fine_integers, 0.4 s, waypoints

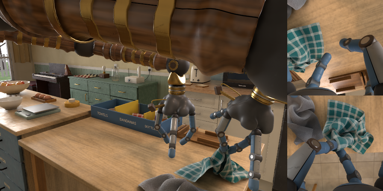R 541 -521 139, 0 41 -91, 68 -67 -30, 0, tips 0 -6 176, 146 0 158, 0 13 178, -146 0 158. L 576 -324 97, 0 0 -100, -43 90 0, 34, tips 0 27 179, 146 0 157, 0 -27 179, -146 0 157. Base. Camera -70 -678 437, 77 60 -23, 61 -79 0
54093,-52069,13877,-25525,-10015,-2118,0,0,-562,17597,14568,-9,15761,-30,1335,17810,-14587,-19,15762,57633,-32433,9717,6893,-30613,-13,3424,0,2718,17916,14590,13,15744,36,-2666,17889,-14622,-15,15714,0,0,0

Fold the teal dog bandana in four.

54082,-52100,13857,-25278,-10094,-2116,0,0,113,17174,14571,-9,15725,8,87,17120,-14574,-18,15774,56812,-33465,9060,2280,-31309,17,3461,0,2721,17914,14566,32,15779,36,-2703,17905,-14616,-15,15721,1,11,3
